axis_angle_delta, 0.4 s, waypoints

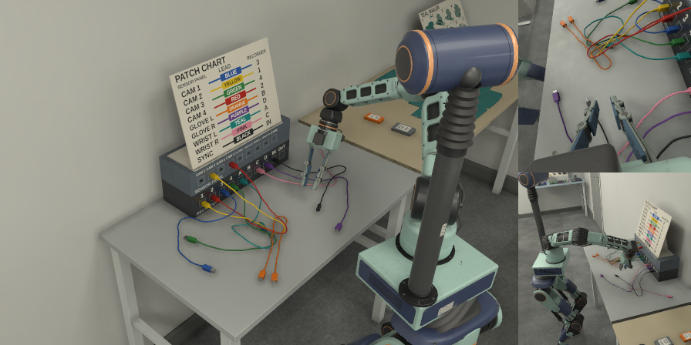R 524 -2 81, -21 46 -87, 91 42 0, 28. Base. Camera -663 936 1149, 70 -44 -57, -53 -85 0

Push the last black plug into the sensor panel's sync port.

position: -4.5 -0.8 -2.2; rotation: -0.02 0.00 1.00 17.4
base: 0.0 0.0 0.0
